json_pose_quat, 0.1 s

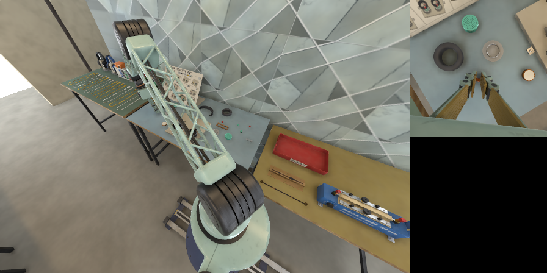R 888 -473 39, -12 -15 -98, -79 61 0, 13. Base. Camera 21 143 792, 34 -56 -75, -86 -52 0
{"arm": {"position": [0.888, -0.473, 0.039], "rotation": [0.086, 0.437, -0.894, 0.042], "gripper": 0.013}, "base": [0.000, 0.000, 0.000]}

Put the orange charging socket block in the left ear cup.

{"arm": {"position": [0.868, -0.467, 0.059], "rotation": [0.086, 0.457, -0.884, 0.044], "gripper": 0.010}}
